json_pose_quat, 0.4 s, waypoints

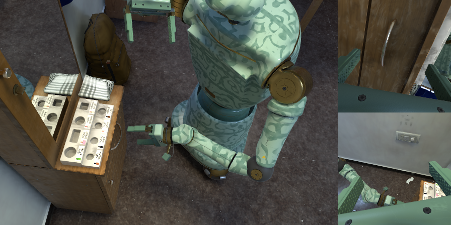R 421 -83 557, 47 73 -50, 88 -42 22, 110. L 500 -68 81, 65 -70 -29, 23 -18 96, 110. Base. Camera 801 358 1133, -39 -35 -85, -75 65 8
{"right": {"position": [0.421, -0.083, 0.557], "rotation": [0.181, -0.700, -0.509, -0.466], "gripper": 0.110}, "left": {"position": [0.500, -0.068, 0.081], "rotation": [0.559, 0.741, 0.309, 0.207], "gripper": 0.110}, "base": [0.000, 0.000, 0.000]}

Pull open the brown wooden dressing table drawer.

{"left": {"position": [0.490, -0.066, 0.059], "rotation": [0.535, 0.761, 0.298, 0.214]}}
